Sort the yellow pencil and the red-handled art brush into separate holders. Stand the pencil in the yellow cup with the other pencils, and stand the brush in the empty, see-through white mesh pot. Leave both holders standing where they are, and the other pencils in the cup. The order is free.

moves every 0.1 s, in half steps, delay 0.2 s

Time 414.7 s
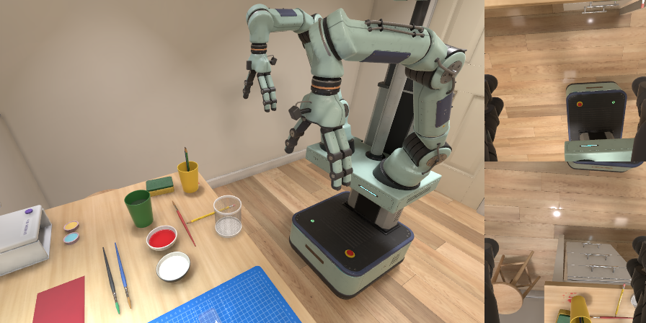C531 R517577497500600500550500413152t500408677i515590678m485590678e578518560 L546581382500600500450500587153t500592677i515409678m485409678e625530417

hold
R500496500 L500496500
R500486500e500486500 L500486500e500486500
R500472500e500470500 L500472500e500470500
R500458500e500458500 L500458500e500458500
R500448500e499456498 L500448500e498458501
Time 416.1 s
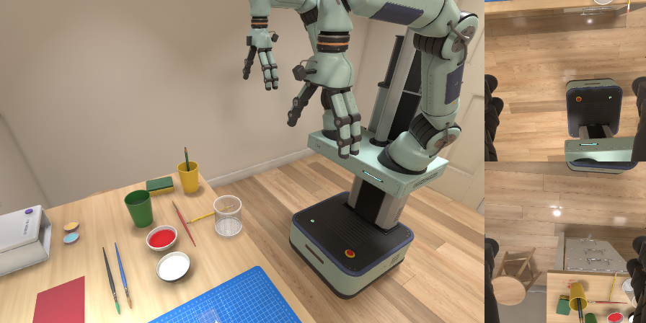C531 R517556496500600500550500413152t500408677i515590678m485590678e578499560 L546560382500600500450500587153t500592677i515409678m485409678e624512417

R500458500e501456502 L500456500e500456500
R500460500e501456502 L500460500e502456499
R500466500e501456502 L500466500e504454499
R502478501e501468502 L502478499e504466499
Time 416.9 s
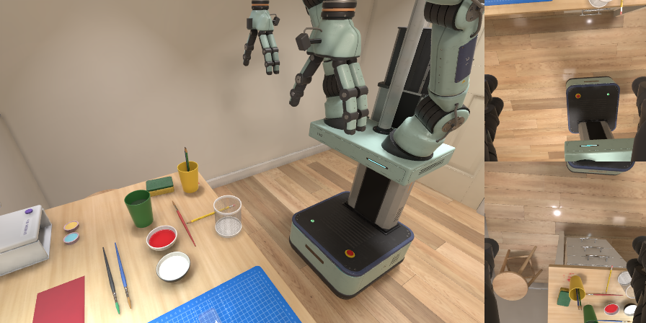C531 R517544497500600500550500413152t500408677i515590678m485590678e578484560 L546547382500600500450500587153t500592677i515409678m485409678e625496417

R500498500
hold
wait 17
L480518510500510500500t500499500i500501500m500501500
L460538520500520500500t500495500i500505500m500505500
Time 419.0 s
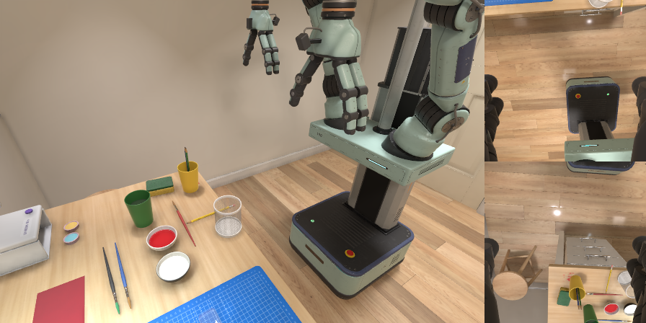C531 R517543496500600500550500413152t500408677i515590678m485590678e578484560 L546547382500600500450500587153t500592677i515409678m485409678e625496417

L444554530500530500500t500492500i500508500m500508500
L439560533499536502500t500490500i500510500m500510500
L443560532499538502500t500490500i500510500m500510500
L446556529499540502500t500491500i500510500m500510500
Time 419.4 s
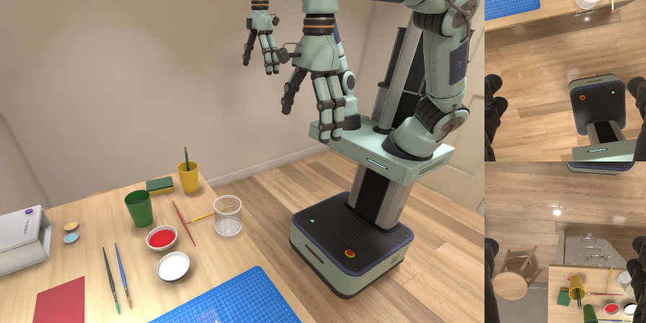C531 R517543497500600500550500413152t500408677i515590678m485590678e578484560 L537555386500600500465500594146t500585677i515417678m485417678e620499417

L449552526501540502500t500493500i500510500m500510500
L453548525501540502500t500494500i500510500m500510500
L459546523499540502500t500494500i500511500m500511500
L461544522499540502500t500493500i500511500m500511500
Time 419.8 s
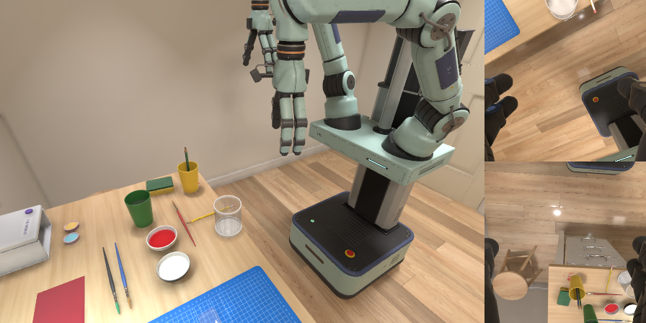C531 R517543496500600500550500413152t500408677i515590678m485590678e578484560 L525568392499600500497500600120t500573677i515431678m485431678e610507418

L462542520499538502500t500493500i500511500m500511500
L464542519499538502500t500492500i500511500m500511500
L466540519499540502500t500492500i500511500m500511500
L467538516499540502500t500492499i500511496m500511496
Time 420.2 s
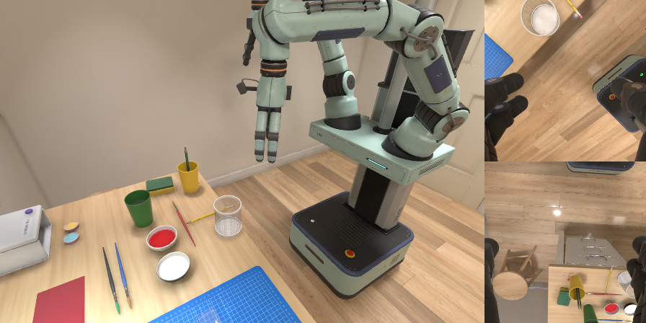C531 R517543496500600500550500413152t500408677i515590678m485590678e578484560 L517577397498600499525501597098t500564677i515445678m485445678e604512419

L469538516499540502500t500491500i500511491m500511491
L471538515498540501500t500491499i500511486m500511486
L471538515498538501500t500491499i500510486m500510486
L473536514499538502500t500490494i500510491m500510491
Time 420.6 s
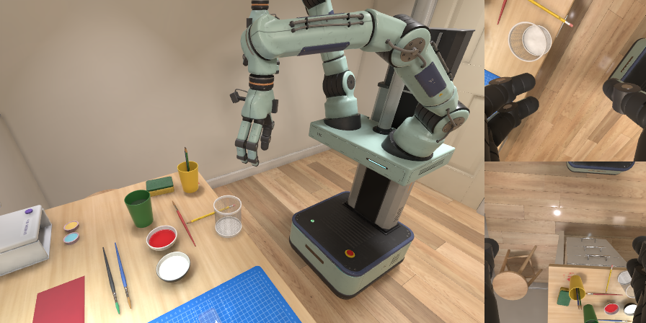C531 R517543496500600500550500413152t500408677i515590678m485590678e578484560 L510586400497600499552502585071t500554677i515460669m485460669e599518420

L474536512499540502500t500490490i500510496m500510496
L475534514498540501500t500489486i500510499m500510499
L475536514498540501500t500490487i500506499m500506499
L477536513498540501500t500491493i500505500m500505500
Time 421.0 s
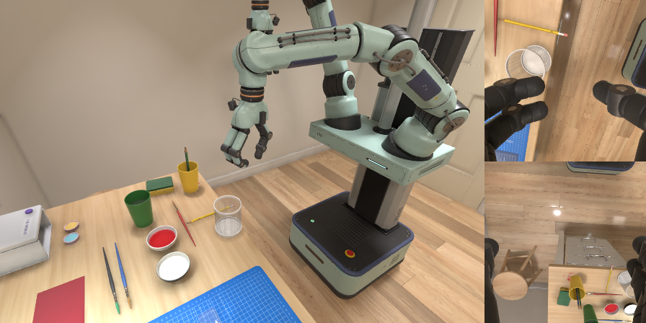C531 R517543496500600500550500413152t500408677i515590678m485590678e578484560 L505592402496600499572504569048t500542669i515471661m485471661e596522420

L478534511499538502500t500493497i500504500m500504500
L478534511499538502500t500494500i500503500m500503500
L478534511496540501500t500495500
L480534510496540501500t500494500
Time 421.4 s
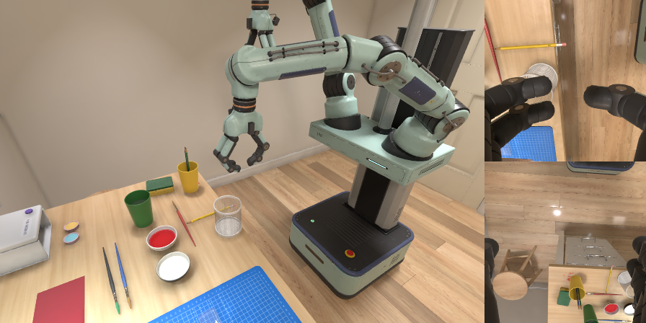C531 R517543496500600500550500413152t500408677i515590678m485590678e578484560 L500601405495600499590505543029t500530659i515478660m485478660e591530421

L481536512498540501500t500498499i500502499m500502499
L482536510498538501500t500499500i500500499m500500499
L482536510498538501500i500501500m500501500
L484534509497540503500t500497499i500502500m500502500
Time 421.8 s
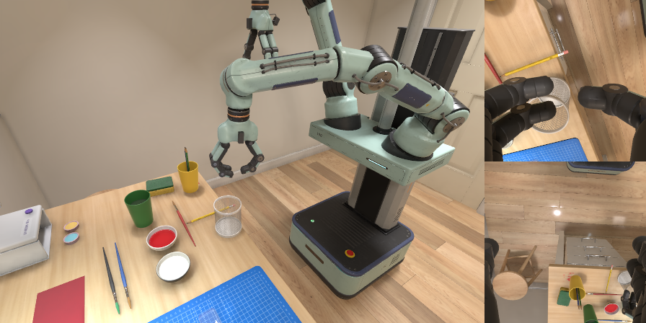C531 R517543497500600500550500413152t500408677i515590678m485590678e578484560 L496607407495600498598505519024t500525658i515479660m485479660e588534422

L483536507497540503500t500498500i500499501m500499501
L485536507496540501500
L486538508498540499500
L486538508498538501500
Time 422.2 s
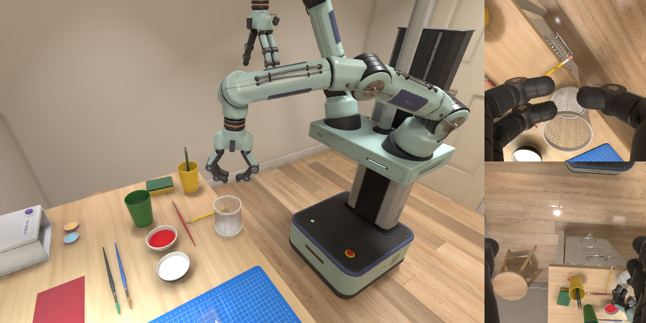C531 R517543496500600500550500413152t500408677i515590678m485590678e578484560 L492616409493600498599506486022t500524658i515479660m485479660e585541423

L487540506496538501500
L487542506496540501500
L488546508496540501500
L489550505496536501500
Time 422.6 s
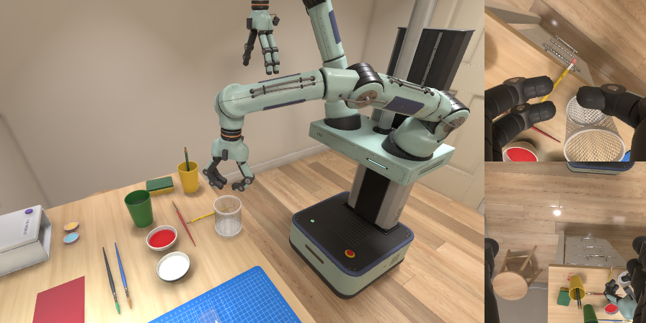C531 R517543496500600500550500413152t500408677i515590678m485590678e578484560 L489624411493600498591506458023t500524658i515478660m485478660e582547423

L495554504498524501500
L496552501
L498534501500502500500
L498512501
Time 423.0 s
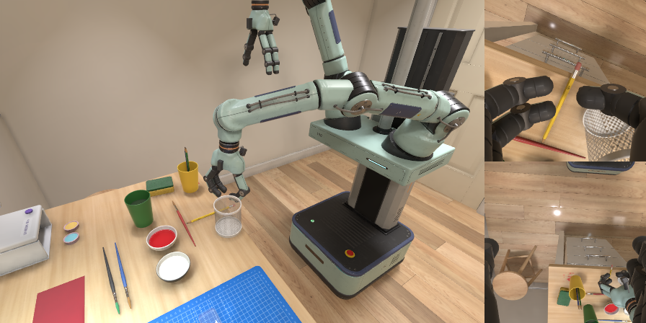C531 R517543497500600500550500413152t500408677i515590678m485590678e578484560 L488634412492600497582505443023t500524659i515478660m485478660e581551423

hold
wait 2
L499502498
L499504496500502500500
L500508494
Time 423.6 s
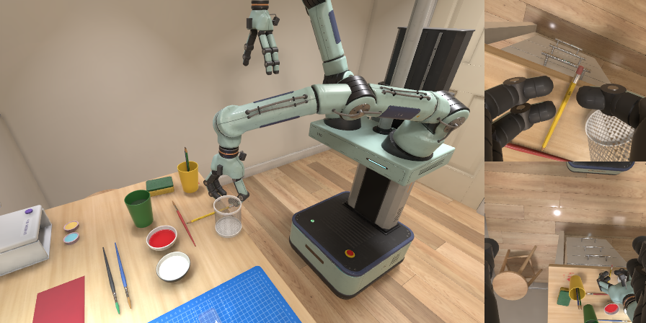C531 R517543497500600500550500413152t500408677i515590678m485590678e578484560 L488637412492600497582505442023t500524659i515478660m485478660e580554423

L500510494501502502500
L499510496
L499508496
L499508498
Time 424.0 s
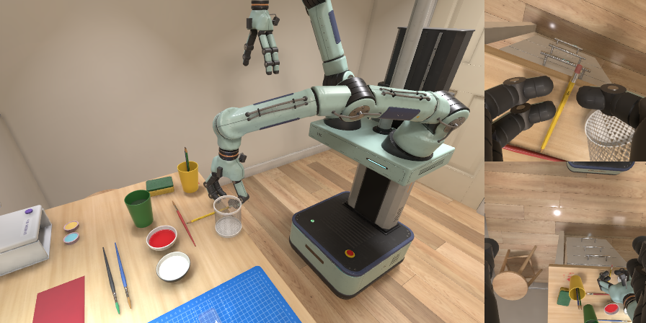C531 R517543497500600500550500413152t500408677i515590678m485590678e578484560 L487638410491600498581506441023t500524659i515478660m485478660e580555422

L499510498
L499510498
L499510498
L500510500
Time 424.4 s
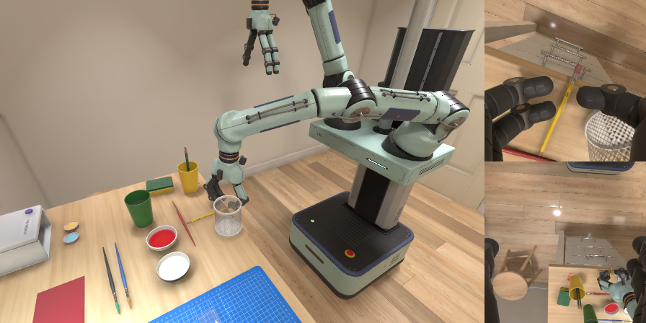C531 R517543497500600500550500413152t500408677i515590678m485590678e578484560 L487640410491600498581506441023t500524659i515478660m485478660e580556422

L500510500
L500510500
L500510500
L502510499
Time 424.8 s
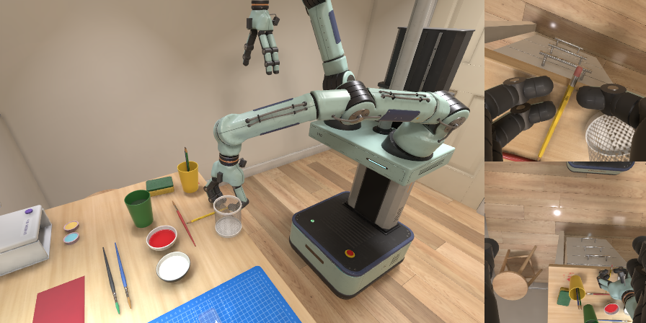C531 R517543497500600500550500413152t500408677i515590678m485590678e578484560 L487642410491600498581506441023t500524659i515478660m485478660e580557422

L500510500
L500512500500502500500
L500500500500500500500
hold
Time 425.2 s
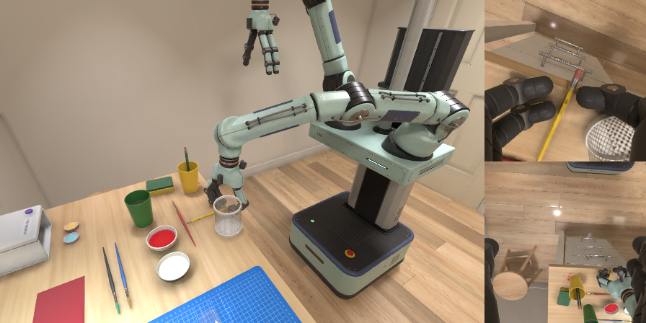C531 R517543497500600500550500413152t500408677i515590678m485590678e578484560 L487644410491600498581506441023t500523658i515478660m485478660e580558422

Lt500500501
hold
hold
hold
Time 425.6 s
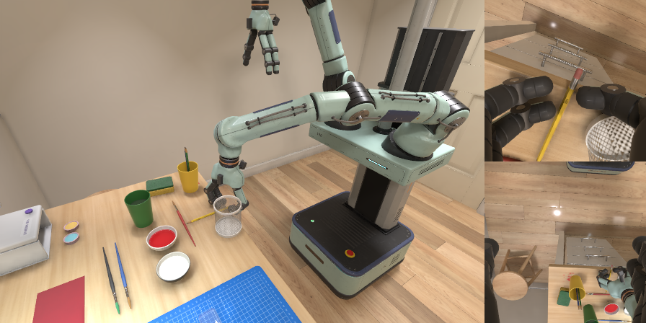C531 R517543497500600500550500413152t500408677i515590678m485590678e578484560 L487644410491600498581506441023t500523658i515478660m485478660e580557422

L500502500500502500500t500499501i500502500m500502500
L500504500t500496500i500505500m500505500
Lt500495500i500505500m500505500
L500506500i500505500m500505500
Lt500497500i500505500m500505500
Li500505500m500505500
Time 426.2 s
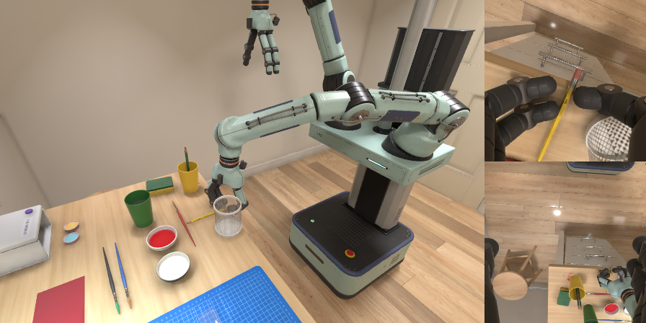C531 R517543497500600500550500413152t500408677i515590678m485590678e578484560 L487644410491600498580506441015t500519658i515482660m485483660e580557422

Lt500497501i500505500m500505500
Lt500497501i500505500m500505500
L498504501500500500500t500496501i500505500m500505500
Lt500496501i500504500m500504500
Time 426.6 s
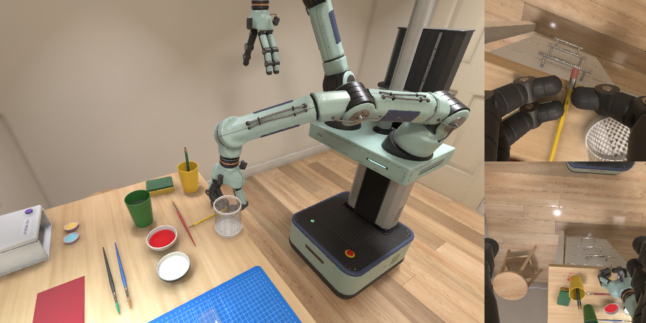C531 R517543497500600500550500413152t500408677i515590678m485590678e578484560 L487644410491600498580506441005t500516658i515489660m485489660e580557422

Lt500496500i500503500
L500504500t500500499i500501500m500501499
L500496500t500499498i500502498m500503497
L500486500t500499499m500503498
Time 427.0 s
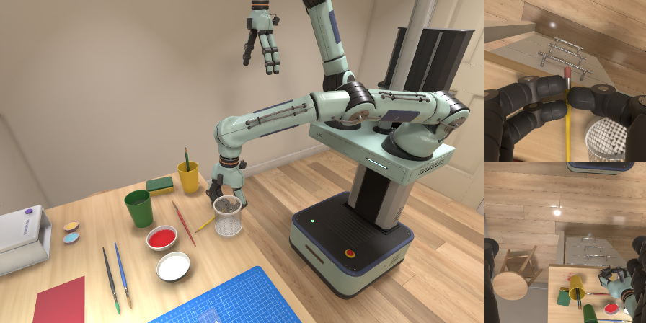C531 R517543497500600500550500413152t500408677i515590678m485590678e578484560 L487644410491600497580506441000t500514658i515492661m485491661e580557422

L500466500t500497499i500503499m500503499
L500456500t500496499i500503499m500503499
L500468500
Lt500495497i500504498m500503498
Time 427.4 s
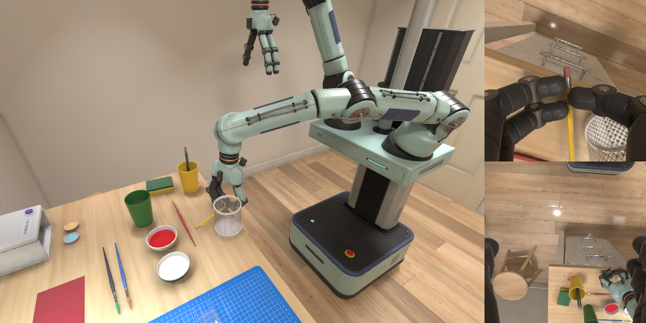C531 R517543497500600500550500413152t500408677i515590678m485590678e578484560 L487638410491600498580506441000t500514658i515492660m485493660e581554422

Lt500494497m500504498
Li500505498
hold
L498484501
L498458501501498502500
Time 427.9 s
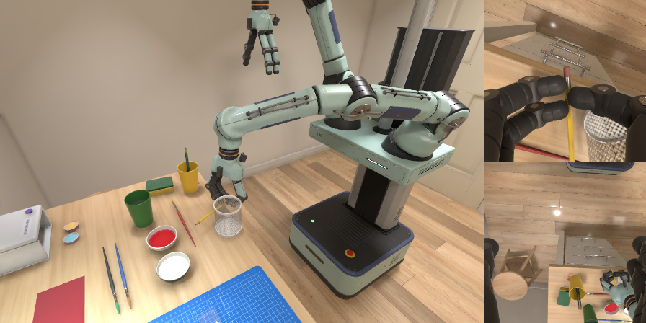C531 R517543496500600500550500413152t500408677i515590678m485590678e578484560 L487637410491600498580506441000t500514659i515492660m485493660e581554422

L499428502502490508500
L498408507505480515500
L495404510509472522500
L493414512511470524500
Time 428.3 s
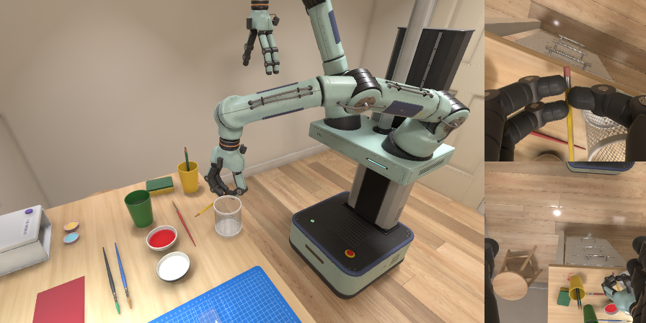C531 R517543496500600500550500413152t500408677i515590678m485590678e578484560 L487624410486599498584511447000t500514659i515492660m485493660e584544421

L491426513513470523500
L490436514513472523500
L490442514516472524500
L488448516518472524500t500493496i500505497
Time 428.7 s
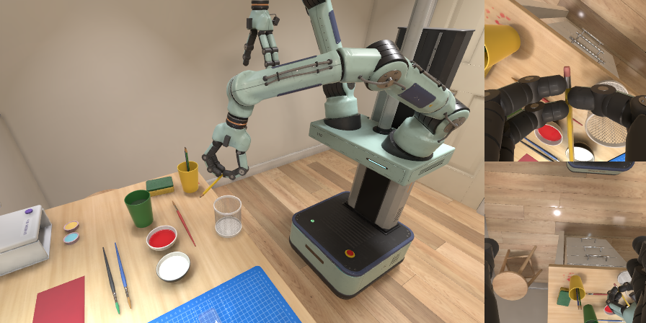C531 R517543497500600500550500413152t500408677i515590678m485590678e578484560 L484608413469595501590530467000t500514659i515492660m485493660e594528417

L488454516520472523500
L486460517519472521500
L486464517519474521500
L487466519522476523500
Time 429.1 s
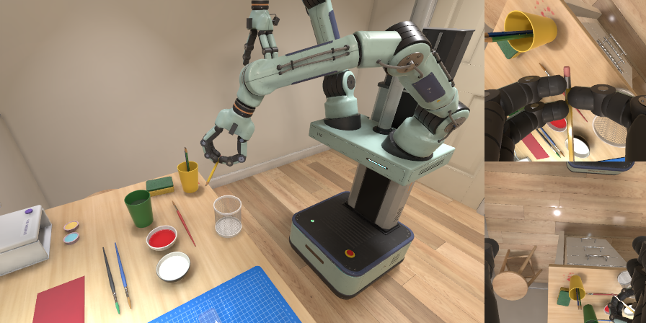C531 R517543497500600500550500413152t500408677i515590678m485590678e578484560 L482599416455589505588546488000t500514659i515492660m485493660e600521414

L486468517522476523500
L486470517523476522500
L486474521525476522500
L485476519525478522500
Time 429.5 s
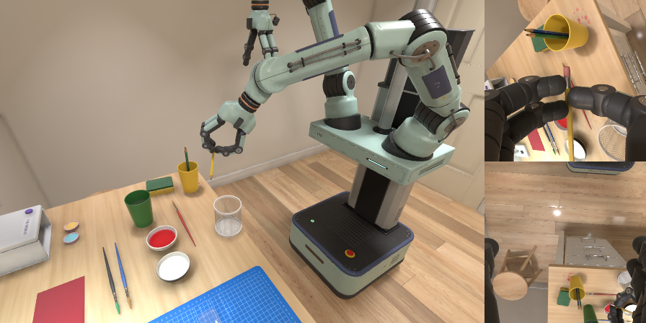C531 R517543496500600500550500413152t500408677i515590678m485590678e578484560 L478592420440580507580559511000t500514659i515492660m485493660e605514413

L485478519527480521500
L484478517527480521500
L485480519527480521500
L484482522529482520500
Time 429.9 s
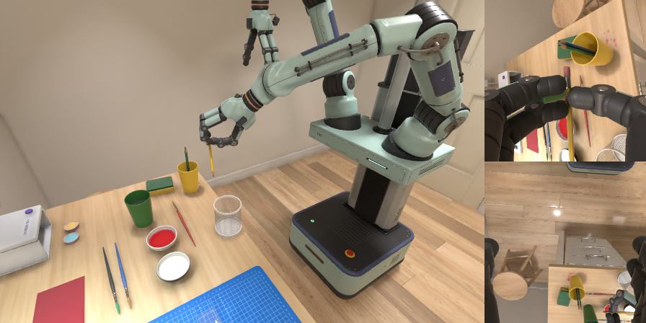C531 R517543496500600500550500413152t500408677i515590678m485590678e578484560 L474586424426566511564566538000t500514659i515492660m485493660e610510413

L485484519531484520500
L484486515531484520500
L484488517531484520500t500493495m500503499
L486488521531486520500
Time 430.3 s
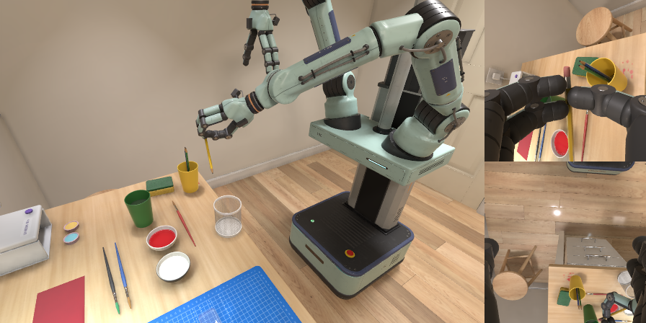C531 R517543496500600500550500413152t500408677i515590678m485590678e578484560 L471582428417554513551565557000t500514659i515492660m485493660e610510413

L485490519532488522500
L484492517534490521500e491526476
L484494517533490519500e487532472
L483492520533492519500e486540469
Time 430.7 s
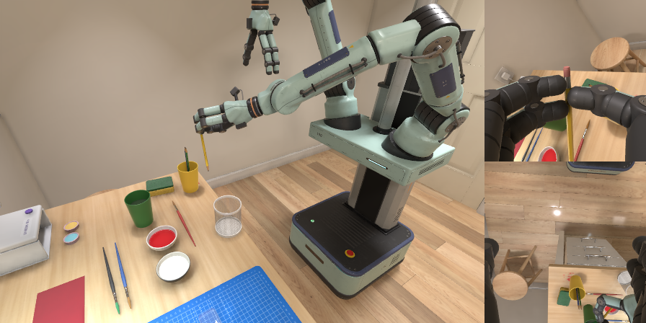C531 R517543497500600500550500413152t500408677i515590678m485590678e578484560 L467579432409538515535556575000t500514659i515492660m485493660e609512410

L485496519535494519500e483550463
L484496517536496521500e482556462
L484498517536496521500e481562460
L486500517535498519500
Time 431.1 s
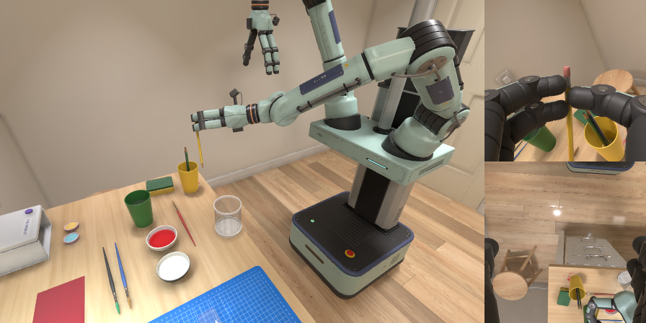C531 R517543497500600500550500413152t500408677i515590678m485590678e578484560 L464578436404521516524539589000t500514659i515492660m485493660e607520405

L488502514535498519500
L487504512536500521500
L489508512532502517500
L492510509525502513500
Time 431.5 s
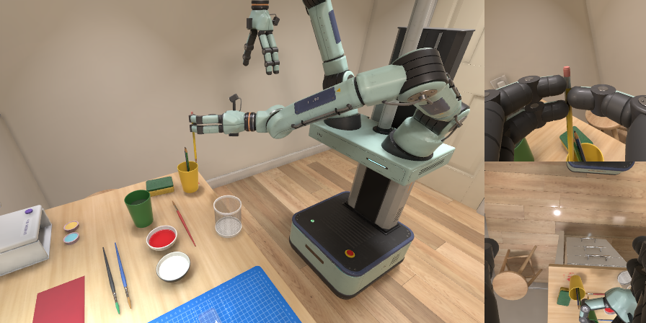C531 R517543497500600500550500413152t500408677i515590678m485590678e578484560 L460577440402501518518516597000t500514659i515492660m485493660e602537395

L495508506516502510500
hold
hold
hold
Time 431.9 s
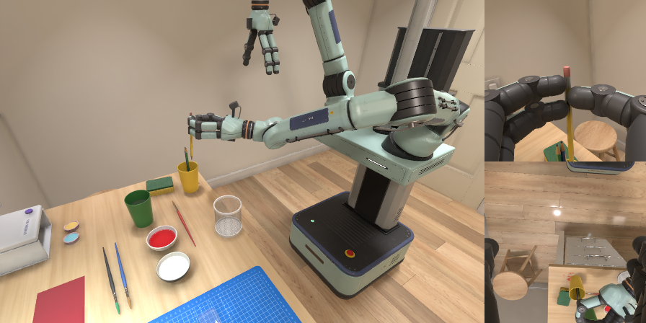C531 R517543496500600500550500413152t500408677i515590678m485590678e578484560 L459579441402492518518504598000t500514659i515492660m485493660e600548392

hold
L502520501
L502542501t500494496m500502500
L500564500499500498500
L498572499i500504498
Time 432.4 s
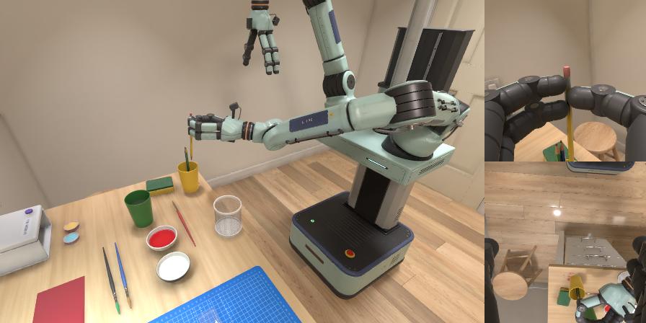C531 R517543497500600500550500413152t500408677i515590678m485590678e578484560 L459580441402492518518505598000t500514659i515492660m485493660e600549391

L498574499501498498500t500495496
L498570499
L498560499499500498500e487538506
L498550499499500498500
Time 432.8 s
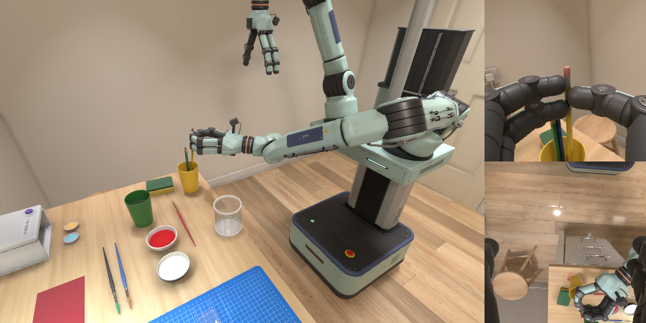C531 R517543496500600500550500413152t500408677i515590678m485590678e578484560 L459595441402493518517504598000t500514659i515492660m485493661e597561391

L498534501
L498524501t500496497i500503498m500501499
L498516499t500499499i500501500m500501500
L499510498t500501500i500499500m500499500
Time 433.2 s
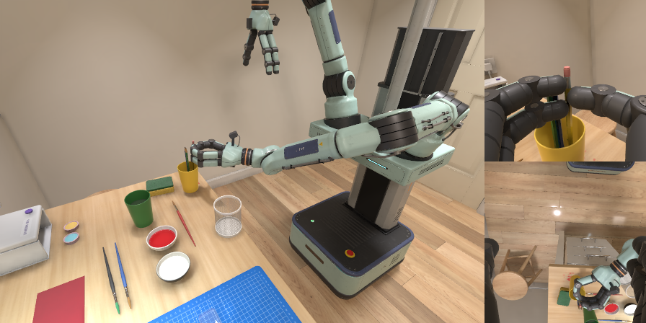C531 R517543497500600500550500413152t500408677i515590678m485590678e578484560 L458605441402494518517504598000t500514659i515492660m485493661e595566392

L500506500
Lt500501500i500498500m500498500
L500500500t500502500
Lt500504500i500495500m500495500
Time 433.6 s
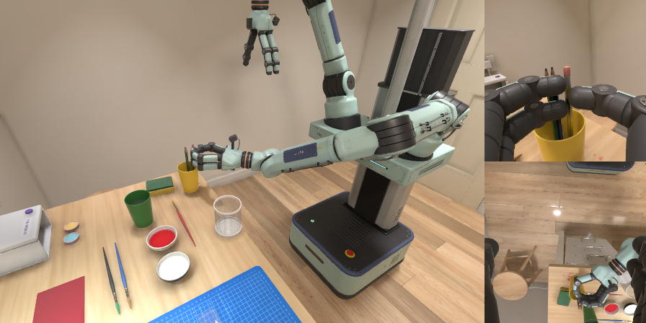C531 R517543496500600500550500413152t500408677i515590678m485590678e578484560 L458607441402494518517504598001t500515659i515492660m485492661e595568392

Lt500507500i500491500m500490499
Lt500509500i500489500m500488499
hold
Li500495500
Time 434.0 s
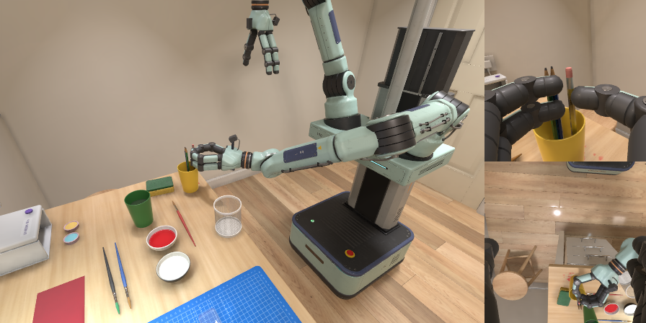C531 R517543496500600500550500413152t500408677i515590678m485590678e578484560 L458607440402494518517504598010t500519659i515487660m485487661e595568392

Lt500501500
hold
hold
hold
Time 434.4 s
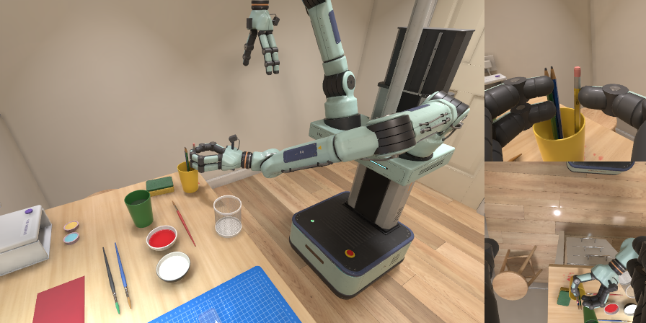C531 R517543496500600500550500413152t500408677i515590678m485590678e578484560 L458607440402494518517504598025t500526659i515479660m485478660e595568392

hold
hold
R485508479t500502500i500498500m500498500 L526490496t500502500i500498500m500498500
R466516458499500502500t500505500i500495500m500495500 L555480489t500503500i500497500m500497500
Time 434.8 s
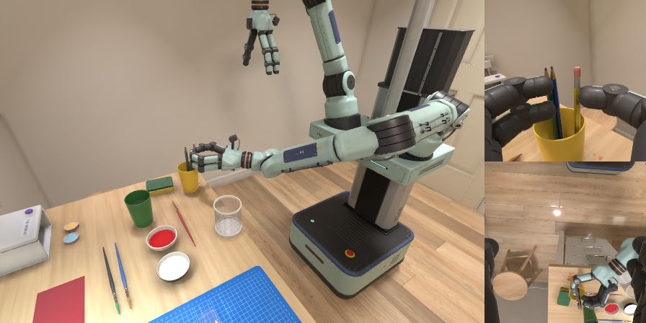C531 R517543497500600500550500413152t500408677i515590678m485590678e578484560 L458607440402494518517504598025t500526659i515478660m485478660e595568392

R451526434497500505500t500508500i500492500m500492500 L581472471500498500500
R441530424496500507500t500510500i500490500m500490500 L592470458500496500500
R436534419494500508500t500510500i500490500m500490500 L594468444500492500500t500504500i500496500m500496500
R435534417494500508500t500509499i500490499m500490499 L588470433500488500500t500507500i500493500m500493500e572452449
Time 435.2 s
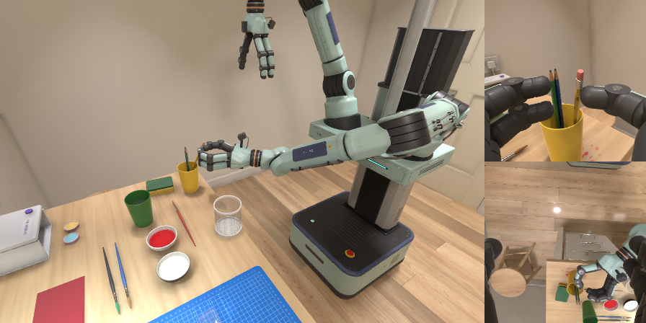C531 R511546489499600499550500413148t500414677i515584679m485584679e573486554 L468604438402495517517504599030t500528659i515476660m485476660e601562385

R437536417493500511500t500507499i500490499m500490499 L583472422500486500500t500510505i500490501m500490501e572456455
R437538417493500512500t500506500i500490500m500490500 L579476417501486502500t500511510i500489506m500489506e575462456
R437538417491498513500t500506500i500490500m500490500 L576478412501486502500i500491507m500491507
R435540417491498513500t500507500i500489500m500489500 L571478410500488500500t500503503i500495505m500495505
